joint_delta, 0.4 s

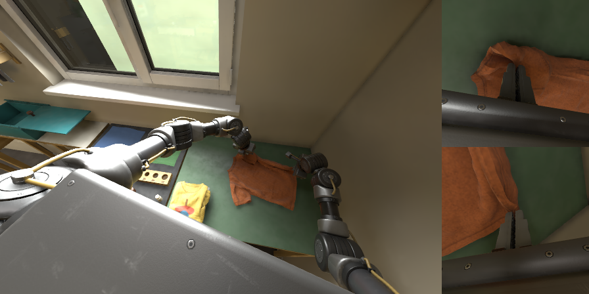R joints 24 5 -11 77 -26 -76 -50, 628 -201 78, 39 3 -92, 92 -6 39, 3. L joints 57 12 -75 62 -53 -35 113, 632 74 81, 34 -16 -93, -12 -98 13, 3. Torso joints 900. Base. Head 22 53. Camera 119 28 788, 56 23 -80, 37 -93 0

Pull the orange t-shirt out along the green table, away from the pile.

R508494515481486487491502 L493501505516488490568498 B500500500 E499500
